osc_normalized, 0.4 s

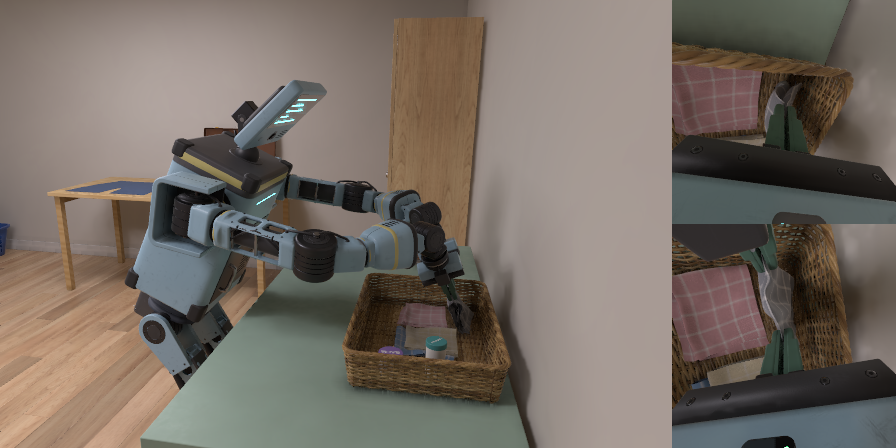R 702 -63 107, 37 34 -86, 92 -1 39, 3. L 702 32 106, 40 -11 -91, 92 -1 40, 3. Base. Camera 614 -1327 622, -18 95 -25, 98 19 1

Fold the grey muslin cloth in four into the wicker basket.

[-0.057, 0.004, 0.000, 0.000, 0.000, 0.000, 0.99, -0.056, 0.000, -0.003, 0.012, 0.007, -0.003, 0.98, 0.000, 0.000, 0.000]
